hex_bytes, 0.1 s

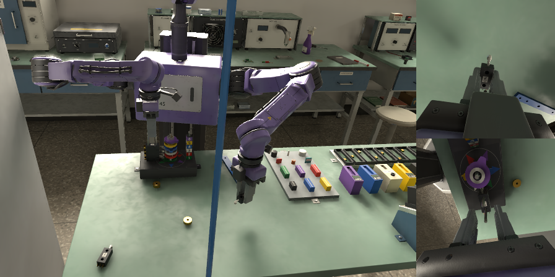R -164 534 948, 0 100 0, 16 -1 -99, 33. L 143 622 732, 0 100 0, -59 0 81, 21. Base. Camera 698, 3 51 86, 100 -5 0

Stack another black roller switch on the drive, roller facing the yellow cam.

7BE8CA78D7FA82A883A5886688C7A77FD8049F7FF5800800800
